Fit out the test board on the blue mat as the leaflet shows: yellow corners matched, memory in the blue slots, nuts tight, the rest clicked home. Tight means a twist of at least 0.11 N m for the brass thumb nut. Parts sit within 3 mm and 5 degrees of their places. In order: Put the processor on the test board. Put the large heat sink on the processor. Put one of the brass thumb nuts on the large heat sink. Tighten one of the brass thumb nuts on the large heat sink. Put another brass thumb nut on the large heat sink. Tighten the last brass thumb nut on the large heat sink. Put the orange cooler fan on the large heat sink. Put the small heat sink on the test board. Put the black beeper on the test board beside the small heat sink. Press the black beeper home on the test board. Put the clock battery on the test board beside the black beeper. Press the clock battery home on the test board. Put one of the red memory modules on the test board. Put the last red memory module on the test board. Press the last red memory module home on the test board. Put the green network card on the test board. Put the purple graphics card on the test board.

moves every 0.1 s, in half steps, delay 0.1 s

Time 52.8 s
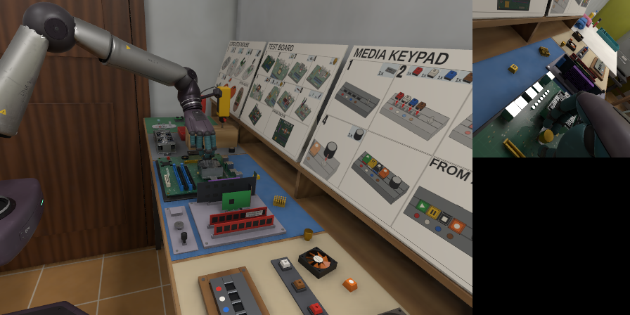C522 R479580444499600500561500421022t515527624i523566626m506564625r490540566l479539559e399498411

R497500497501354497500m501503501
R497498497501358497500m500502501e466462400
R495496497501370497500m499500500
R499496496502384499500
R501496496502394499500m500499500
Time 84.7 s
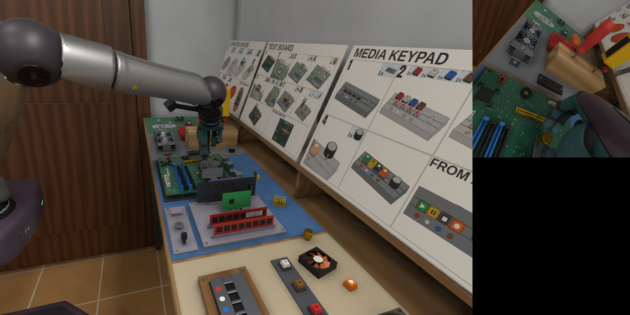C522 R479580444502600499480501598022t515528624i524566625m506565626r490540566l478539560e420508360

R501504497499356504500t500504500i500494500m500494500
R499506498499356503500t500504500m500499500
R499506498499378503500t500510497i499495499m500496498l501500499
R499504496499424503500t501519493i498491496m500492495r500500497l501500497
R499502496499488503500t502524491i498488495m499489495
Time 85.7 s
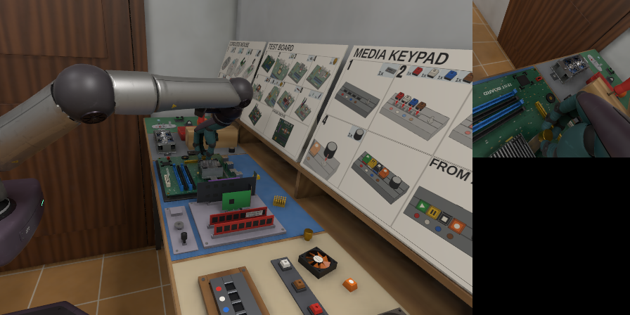C522 R480581443501600499438501578009t514535624i524560625m505557624r490540561l479540554e434524370

R495500497503648501500
R495500497502648499500t505521492i497489496r500501498l500501498
R494500500502644499500i497490496m501493497r500501498
R494502500500636500500
R494502500502626499500
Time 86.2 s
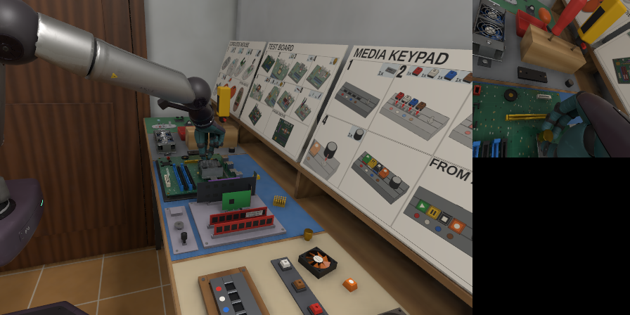C522 R479581443500600499536501593009t513534624i524560625m505557624r490541557l478541552e412500362

R494502500502614499500t506520492r500501499l500501499
R494500502502604499500
R494500502502596499500t506522492i498488496r499501499
R495500504502596499500t505523491i497487495m500491496
R495500504500598500500e460500592
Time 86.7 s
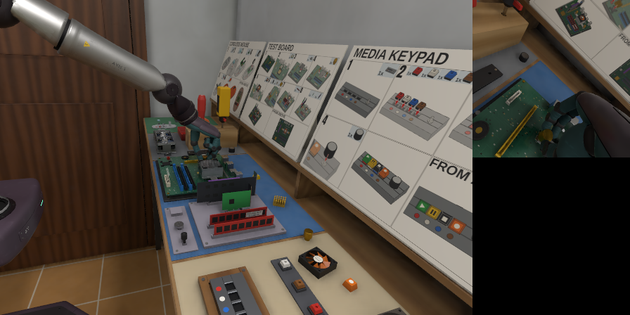C522 R479581443500600500591500542009t514535624i524560625m506558624r490543556l478542551e391488385

R497500505500602500500
R497500505500614500500
R499500504499630498500
R499500504499642498500
R499500503499644498500t508523491i498487495
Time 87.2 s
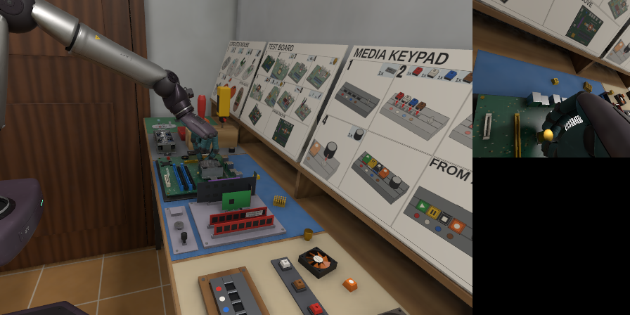C522 R479581443499600500594501465009t512535624i523560625m506559625r489543556l478542551e386489403

R499500503499610498500
R498498501498566501500t512522491m499489495
hold
Rt516521492i497490496m499489495
R497498499
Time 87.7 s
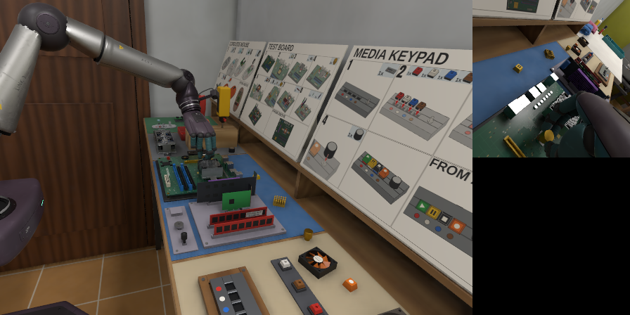C522 R479581444500600499559499419008t508536623i524558624m507560625r489543556l478542551e391498418

R497498499502502499500t517520492m499488494
hold
hold
hold
R500498500502540499500t517521492i498488496
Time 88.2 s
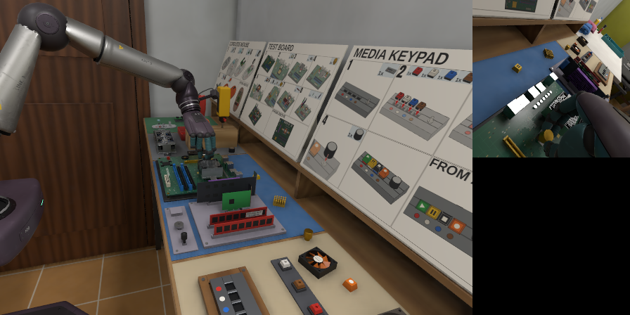C522 R479581443500600499558499419008t509536623i524559625m507559625r489543556l478542551e391498418

R500498500502572499500
R501498502500572500500
Rt516520492i497487495m499491496
hold
R502498499502506499500t516518493m499492497
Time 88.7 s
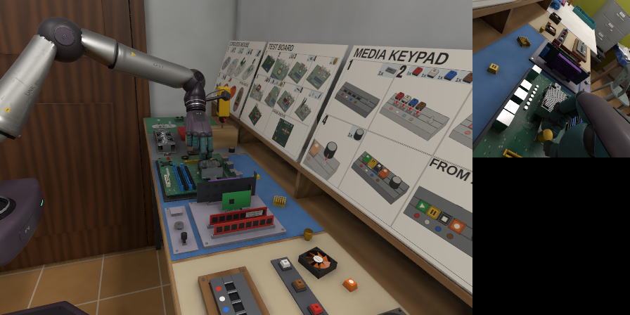C522 R478581444500600499528499404007t510536623i525560625m506557624r489543556l478542551e396504423

Rt515518493
hold
Rt514517493i496488495m500494497
R502498499500522500500
R502498499500558500500t514517494
R502498499500574500500t514518493i497486495m501493497
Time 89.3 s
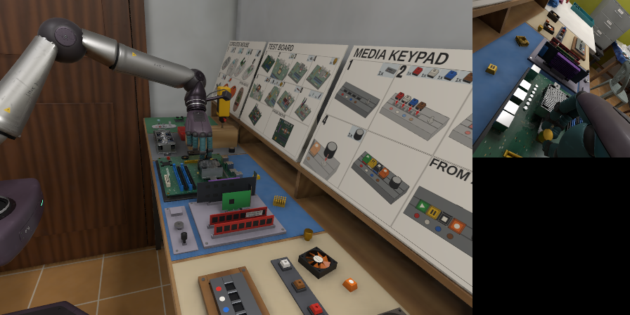C522 R479581444500600500525500403008t511536623i524561625m505557624r489543556l478542551e397505424

R504498499500556500500t515520492i497484494
Rt515521492m500493497
R504498499502510499500t515520492
hold
hold
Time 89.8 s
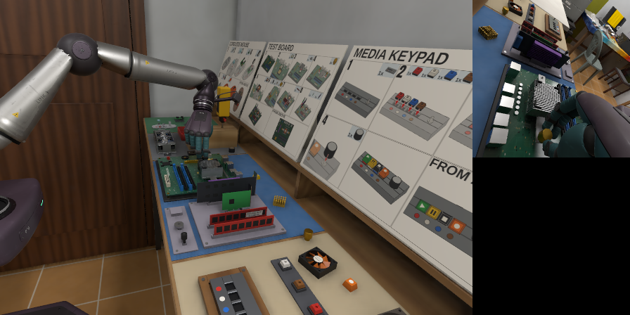C522 R478581444500600499493499400007t511536623i523561625m505556624r489543556l478542551e404512427

Rt511514495i498488496m500496498
Rt504505499i499496499m500498499
Rt500499500i500501500m500501500
Rt500497500i500503500m500503500
Rt500495500i500505500m500504500
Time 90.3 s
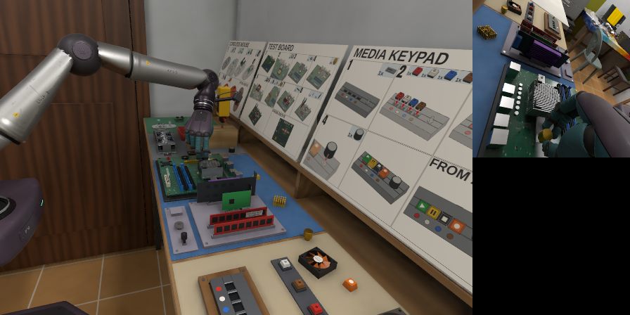C522 R479581444500600500492500400010t511535623i524562626m505557624r489543556l478542551e404512427

Rt502493500i500506499m501508500r500500503l500499504
Rt503495501i500502500m501508501r500499503l500499503
Rt503497501m501507501r500498507l501498506
R499496496m501502501r500499503l501499503
R499484496i500499500m500499500r500500502l500500503
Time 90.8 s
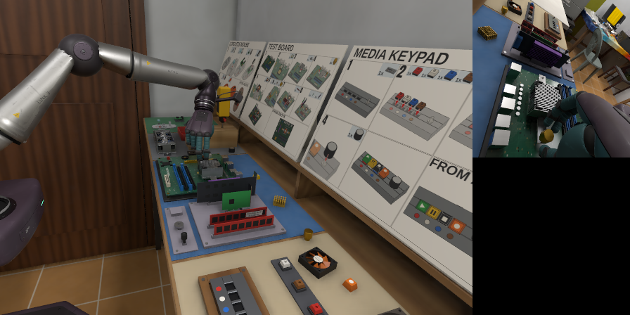C522 R479581444500600500492500400025t514528624i524567625m506568625r490541561l478540556e404512427

R501470491501498497500r500500502l500500502
R518458471502494487500
R537452444505486475500t501499500r500500502e475450460
R556450417508480464500r500500502l501500501
R567452401508476458500i500501500m500501500
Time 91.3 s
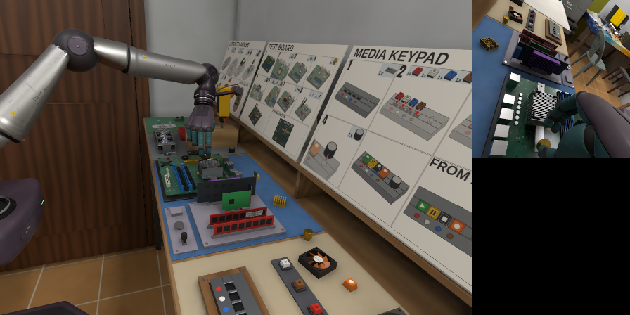C522 R482575441506600501495501400024t515527624i524567625m506567625r490541564l478539558e402508425

R575458392506474458500
R578466389503474461500r500499501
R580474389498474467500
R582482388493474473500t500499500m500501500
R584488388488476481500
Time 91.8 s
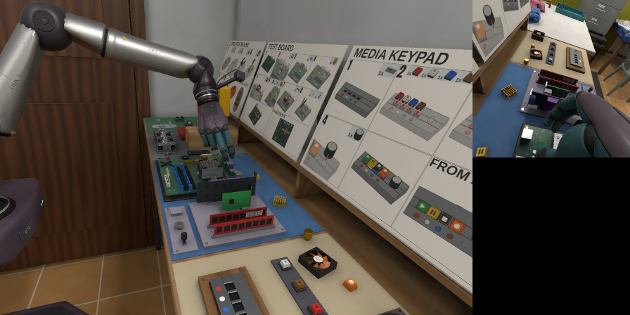C522 R498567420531595508514504401026t515526624i524568625m506567625r490540566l479539559e395497413

R586494387485476486500i500501500
R586502387483476493500
R587508389483476499500t500499500
R589516390484476509500
R589526390487474519500m500501500
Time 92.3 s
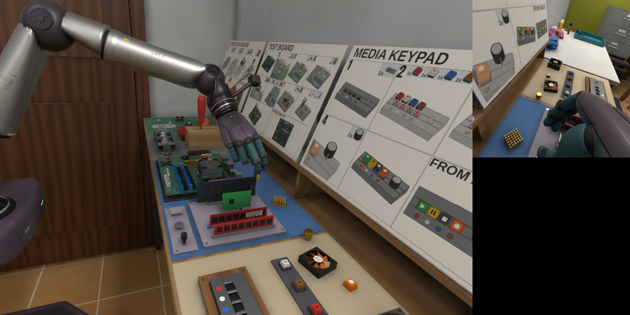C522 R517566398538592506531493405028t515525624i524568626m506568625r490540566l479539559e401498407

R590536392489474531500
R588544395490474541500i500501500
R586548400489474545500
R578550408491476545500
R556546430496482533500
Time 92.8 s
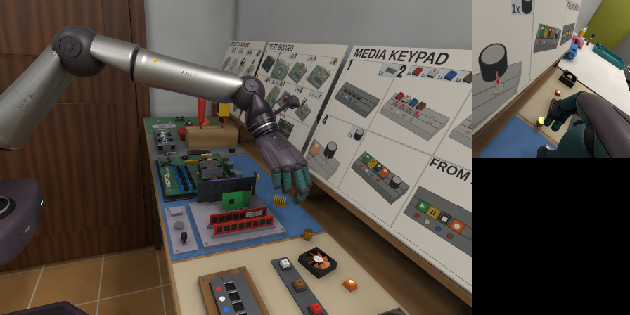C522 R536575375513599501551495414029t515525624i524569626m506569625r490540566l479539559e427516393

R532540456498490521500
R513526481
R503512495499498503500
hold
hold
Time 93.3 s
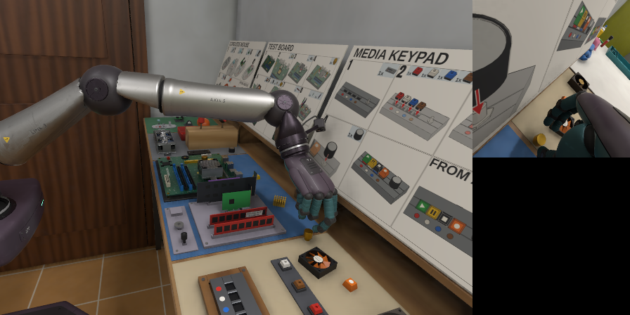C522 R542581368500600500557500418029t515525624i524569626m506569625r490540566l479539559e435525388

hold
R497510499
R497520497
R497532497
R497534499
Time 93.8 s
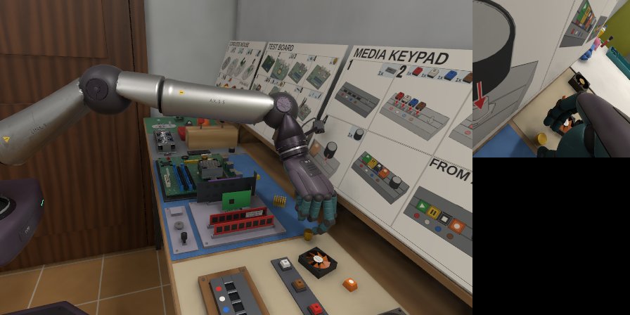C522 R542583367500600500557500418029t515525624i524569626m506569625r490540566l479539559e435525388

R497528499
R498516501
hold
hold
hold
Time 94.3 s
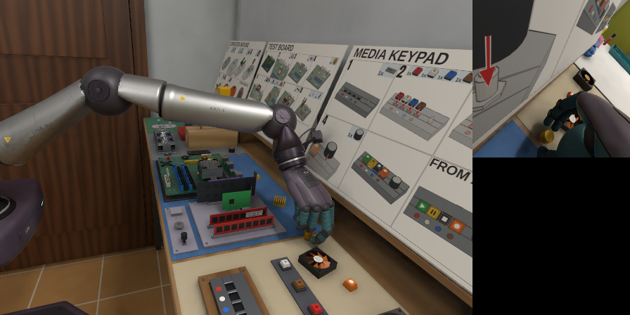C522 R542588367500600500557500418029t515525624i524569626m506569625r490540566l479539559e435526389

Rt500511500i500488500m500488500
Rt500504499i500497499m500498499
Rt500503500i500496500m500496500
Rt500503500i500495500m500495500
Rt500502500i500496500m500496500
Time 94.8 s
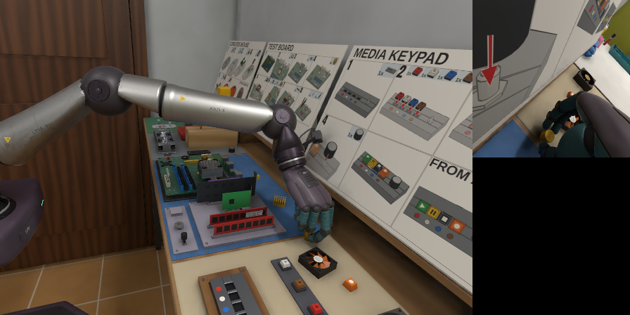C522 R542588367500600500557500418017t515531624i524562626m506562626r490540566l479539559e435526389

Rt500504500i500495500m500495500
Rt500504499i499497499m500498499
Rt501511497i499495498m500495498r500501498l500500498
Rt502517494i498492497m500492496r500500497
Rt501514496i499493498m500493497r500500497l501500497
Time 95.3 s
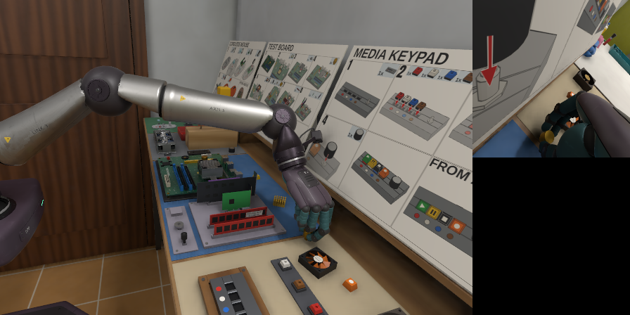C522 R542588367500600500557500418012t515533624i524559625m506560626r490540565l478540558e435526389

R497492499t501510497i499495498m500494497r500500497
R497482499i499494498r500500497l501501498
R497472499i499495498r500500497l500500498
R497464499m499495498r500500497l500500498
R497468499
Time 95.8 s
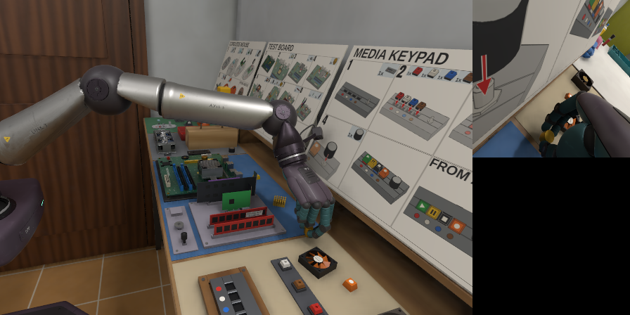C522 R542585367500600500557500418011t515533624i524559625m507560625r490540560l479540554e435525389

Rr500501497l500501498
hold
R498496501
Rt500510497r500501499l500501499
hold
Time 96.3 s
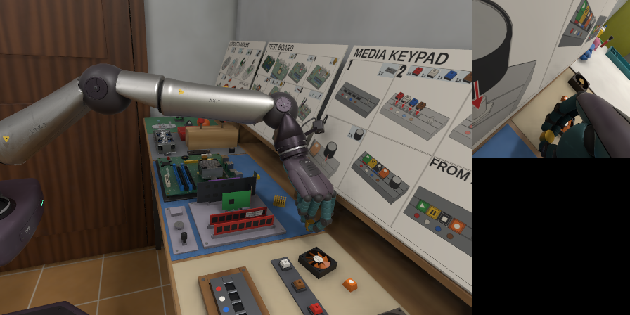C522 R542582367500600500557500418011t515533624i524559625m506560625r490541557l478541552e435525388

hold
Rr500501499
R494494502501498496500
R489484506500496492500
R476468518497490484500
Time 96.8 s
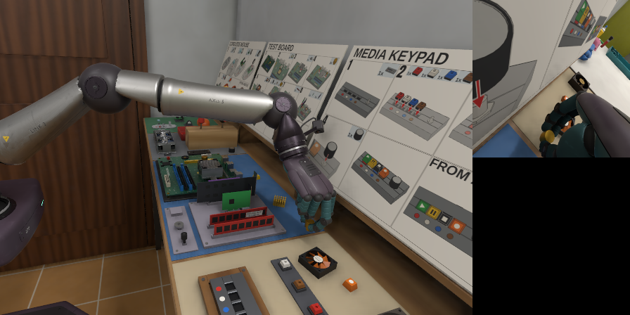C522 R541582368501600500557500418011t515533624i524559625m506560625r490542556l478542551e434524388

R460454532495480472500e417400524
R441444546494472460500e386378532
R424436558493464452500
R413436569493460452500t501512496m500494497r499501500
R401446579494456460500t501514495i499494498m500493497
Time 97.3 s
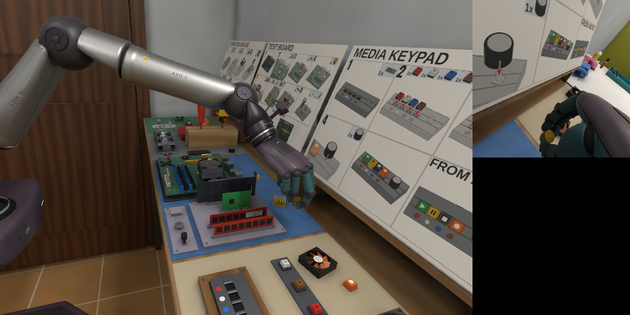C522 R533572375525597498568481429011t515533624i524559625m506560625r490542556l478542551e417505393

R395460586493454471500t501515495i499493498
R392478589492454488500m500492497
R394492590490454501500i498492497
R397506591488456516500
R402516590486456528500
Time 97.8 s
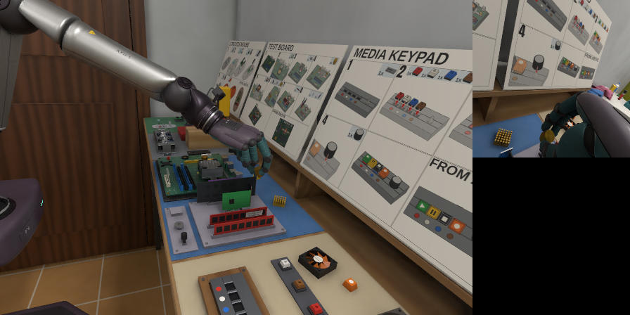C522 R510565395537593504585468458011t515534624i524559625m506560625r489543556l478542551e387488398

R410524587485458540500
R418528580484460549500
R428532571485464551500
R441534558485468547500
R460534540491478532500
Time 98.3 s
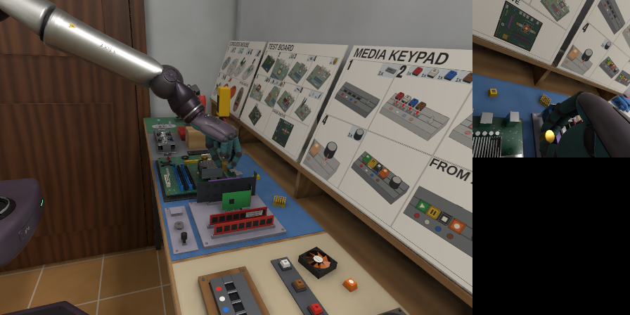C522 R494571410510599500598490483011t515534624i523559625m506560625r489543556l478542551e383486389

R479532519
R492520507i499493498
Rt500510497i500495499m500494497
hold
hold
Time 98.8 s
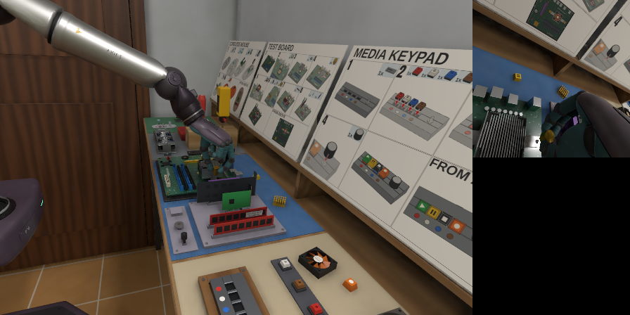C522 R490576414500600497600500491011t515534624i524559626m507560625r489543556l478542551e386486389

R497504497m499494497
R497510497
R497514497
R499516498
R499518498
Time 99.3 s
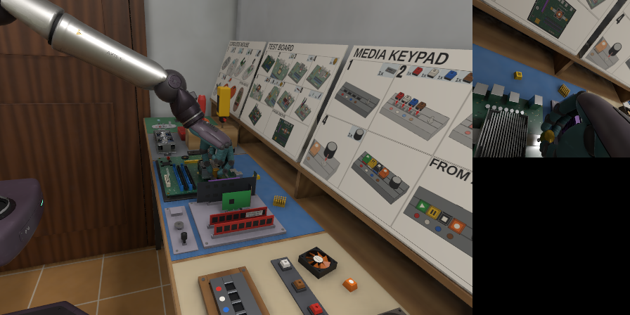C522 R489577413500600497600500491011t515533624i524559626m506560625r489543556l478542551e386487389

R499518498
R497514499
hold
hold
hold
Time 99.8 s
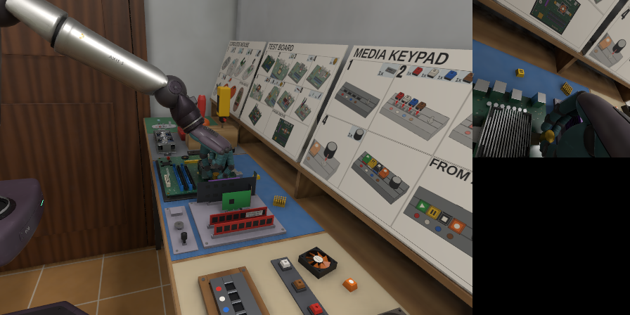C522 R489580413500600497600500491011t515534624i525559626m506560625r489543556l478542551e387487390

R499500498500538500500
R499500498500574500500t502512496i498494498m500493497
R502500499500610500500t502515495i498492497m500491496
R501500497499630498500
R501500497497644499500e565558593
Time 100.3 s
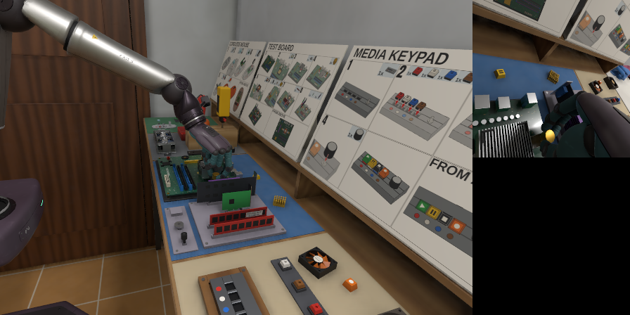C522 R490580414498600498588501452010t515534624i524558625m506560625r489543556l478542551e389489397

R501500497497650499500
R501500497498652501500
R501500497498652501500
R501500496500652500500
R501500496500652500500
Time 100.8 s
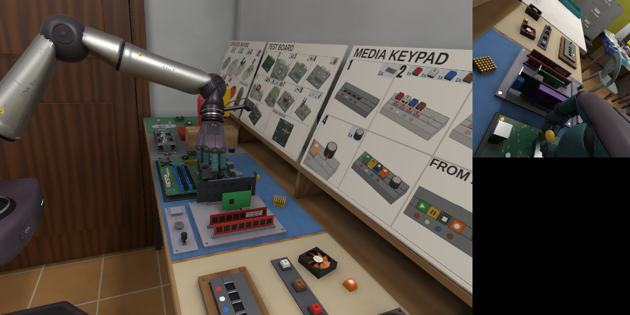C522 R490580413498600500501500400010t514534624i524558625m506560625r489543556l478542551e404503414

R499500496501630502500
R499500496501586502500
hold
hold
Rt504515495
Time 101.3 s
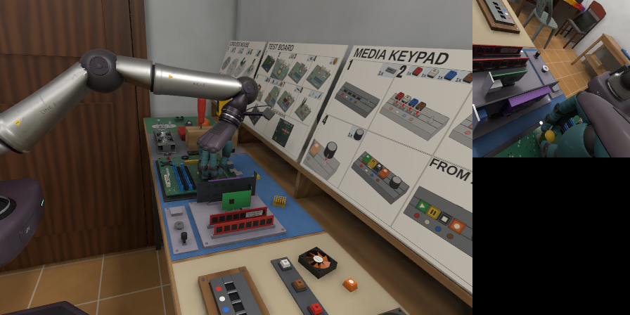C522 R490580413498600501437500423010t514534624i524558625m506560625r489543556l478542551e421520416

hold
Rt503512496i498495498m500493497
Rt501505499i499498499m500498499
Rt499499500i500501500m500501500
Rt499497500i500503500m500503500
Rt500496500i500504500m500504500
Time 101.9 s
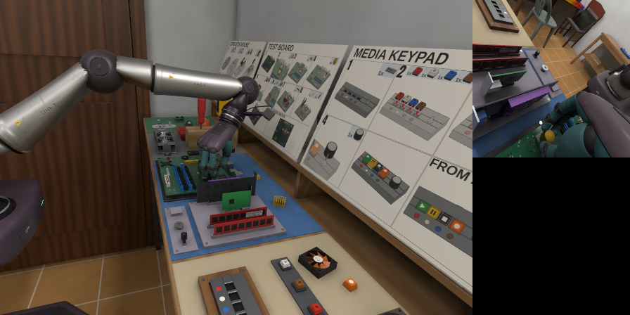C522 R490581413498600501436500423014t514532624i524560625m506562625r489543556l478542551e421520415

hold
R499498498i500504500m500502500r500499501l500499501
Rm500501500r500500503l500500503
R499498498500494500500t500499500m500501500r500499504l501498505
R497496499500458500500r501497504l501499503
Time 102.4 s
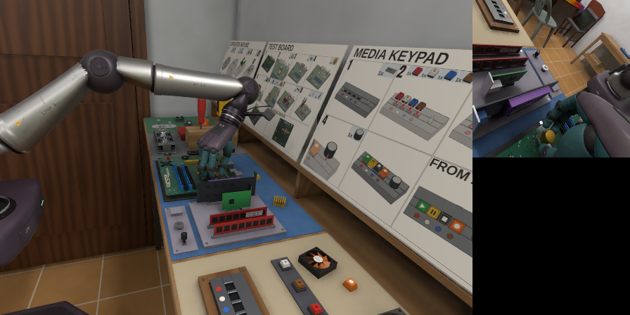C522 R490581413498600501436500423021t515529624i524565625m506565625r490542558l478541553e421520415

R497494499501410497500r501498504l501498504
R494492500501372497500r500498503e398402501
R494492500501352496500r500500502e385390480
R494494500499348496500r500500502l500500502e386392456
R496496501499346496500
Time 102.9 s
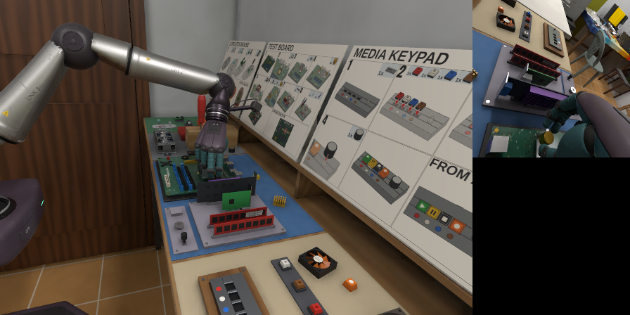C522 R490580413499600501501501400022t514528624i524565625m506565625r490540564l479539558e408507416

R496496501499346498500r500500502
R496498499499346498500
R495498497499356498500
R496498499499368498500
R496498499501380497500
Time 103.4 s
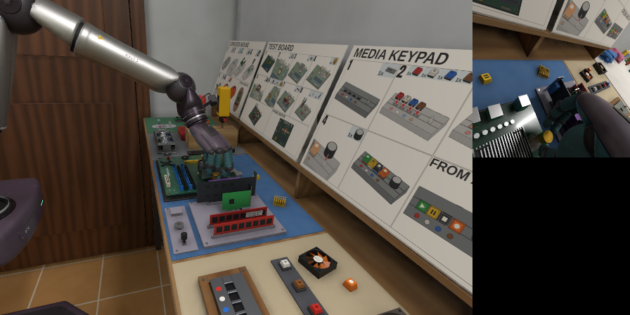C522 R489580413498600500592501460022t514528624i524565625m506565625r490540566l478539560e388488396

R497496499501390497500
R499496496501400497500
R501496496501404497500
R501496496502406499500
R501496496502404499500
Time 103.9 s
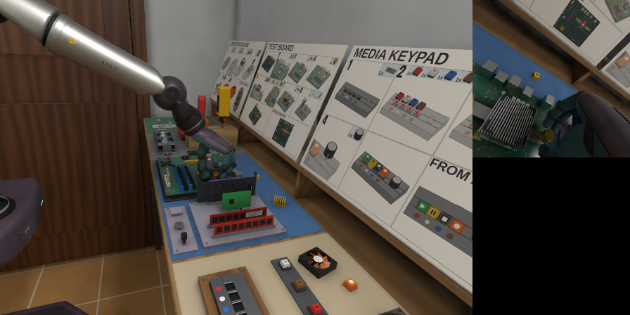C522 R489580413499600498597502525022t514528624i524565625m506565625r490540566l478539560e389486382

R501494497504400499500
R501494497504386501500e572556370
R503494497504368501500
R503494497504356501500
R503494497506348500500t501503500i500496500m500495500
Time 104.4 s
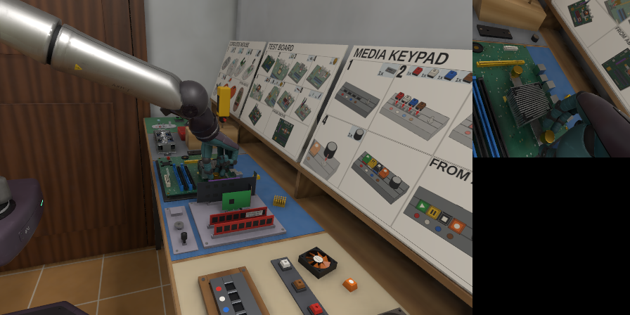C522 R490580413500600498540502591022t514528624i524565625m506565625r490540566l478539560e406498355

R501496497504348501500
R501500496503346501500t500503500i500495500m500495500
R499504496501348502500t500503500i500495500m500496500
R499506498501352504500i499500500
R497504499499394504500t500503501i499500500m500501500
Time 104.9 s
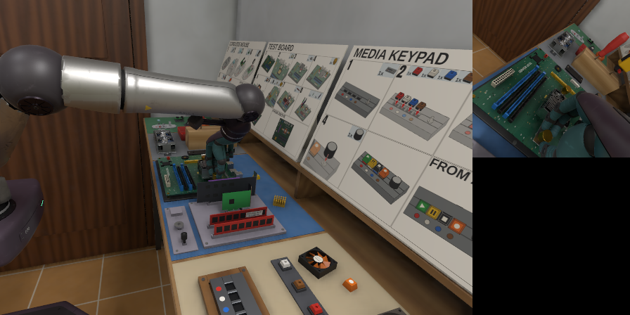C522 R490580413502600500447501585013t515532624i524561626m506559625r490540566l478539560e426517353

R497504497499448504500t500502499i499496499m500498499
R496502495499522503500t501508497i499492498m500496498r500501498l501500498
R496502495498582501500t501514495i499489497m500493498r500500497
R498500494500624500500t502516495m499494498r500500497l501500497
R496500495500642500500m499493497r500500497
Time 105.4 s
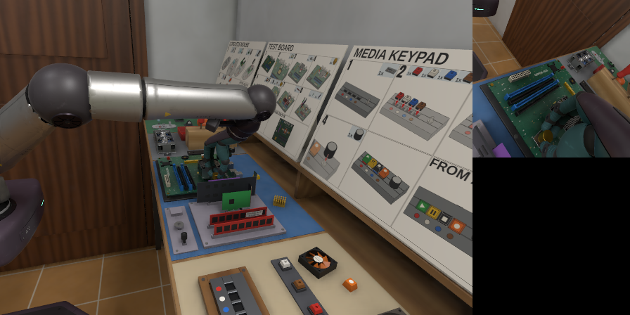C522 R490580413500600499447501585011t514533624i524559626m506558625r490540563l479539557e428519355

R496500495500648500500r500500497l501500497
R495500497500648500500r500500497
R495500497500648500500t504515495r500500497l500500498
R495502497500646500500r500500497l500500498
R495502497499636498500
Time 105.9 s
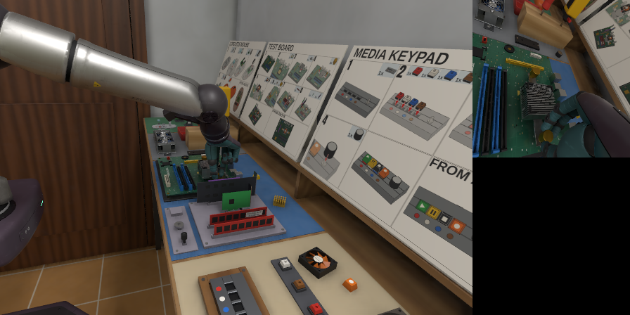C522 R490580413499600499537501593010t513533624i524559625m506558625r491540559l479539554e409502352

R495502497499622498500t505515495r499501498l500501498
R495502497501610497500
R496502499501600497500
R496500499501594497500r500502499l500501499
R496500501499592498500
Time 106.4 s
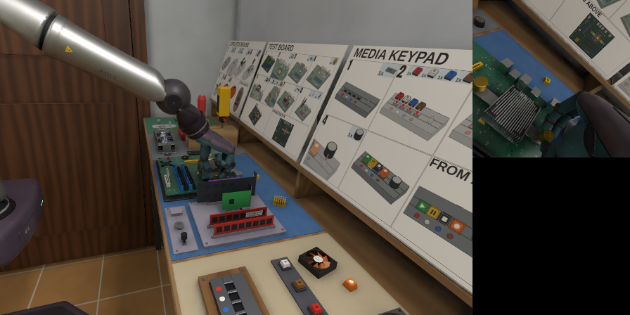C522 R490580413499600500593501536010t514534624i525559626m506558625r490540557l479540552e392488374

R496500501500594500500
R496500501500600500500
R498500501499606498500
R498500501497618499500
R501500502497630499500e539540597
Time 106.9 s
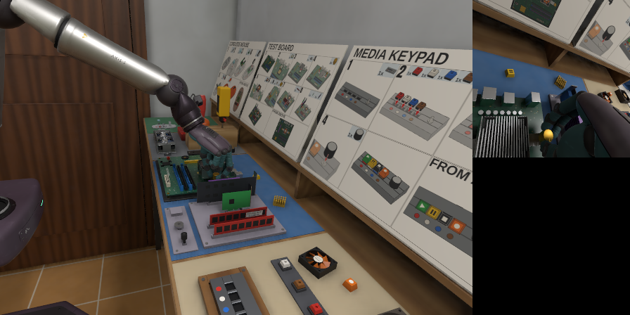C522 R489580413499600501595501468010t514534624i525559626m506558625r490542556l478541551e387488394

R501500502497642499500
R501500502497646499500
R500500500497648499500
R500500500498646501500
R502500499500646500500
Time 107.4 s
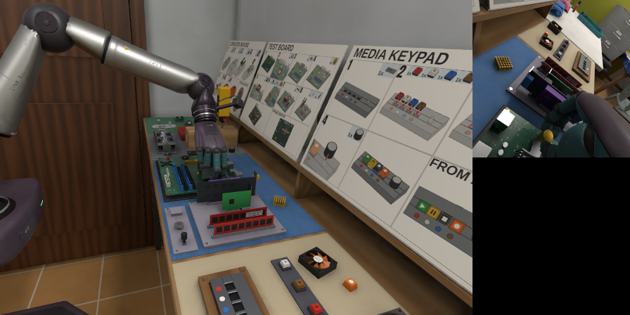C522 R489580413500600500525500403010t514533624i525559626m506558625r490542556l478541551e398498413

R502500499500638500500
R502500499500600500500
hold
R499500498500520500500
Rt506515495i497491496m500494497r500501500l500501500
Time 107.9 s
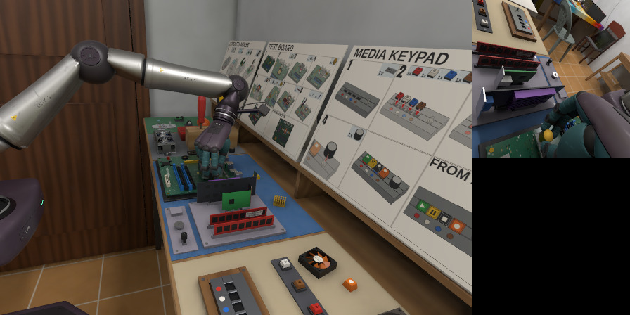C522 R490580414500600499453499412010t514534624i525559626m506558625r490542556l478541551e415516419

hold
hold
Rt502508498i499495499m500497499
Rt499500500i501499500m500500501l500499500
Rt499498500i501501500m500502500r500499500
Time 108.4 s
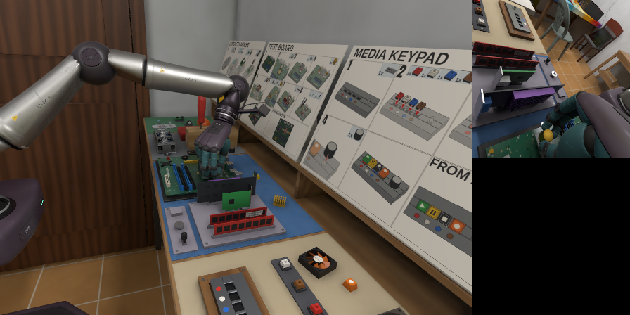C522 R490580414500600499452499412011t515533624i524560626m506558625r490543556l478542551e416516419

Rt500496500i500504500m500504500
R501500497t500496500m500505500
Rm500503500
Rt500499500i500502500m500503500r500499502l501500501
Rt501500500m500503500r500499504l501499503
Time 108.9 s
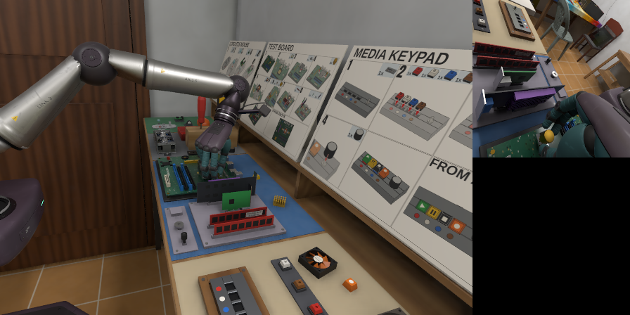C522 R490580413500600499452499412021t514528624i524565626m506563625r490541557l478541551e416516419

R497498499500476500500
R497496499502432499500r500499506l500499506
R496494499503390501500t500499501e416418487
R495492497501364502500m501500500r500500504
R495494497498354501500r500500502l500500502
